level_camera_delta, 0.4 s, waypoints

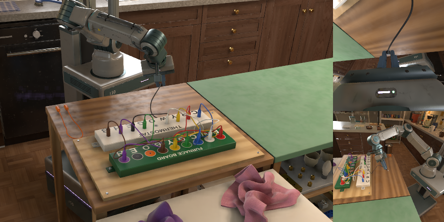R 11 666 1406, 13 87 48, -97 20 -10, 11. Base. Camera 770, 2 49 87, 100 -5 0

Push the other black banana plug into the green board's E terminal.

R473480422458477486489 B500500500
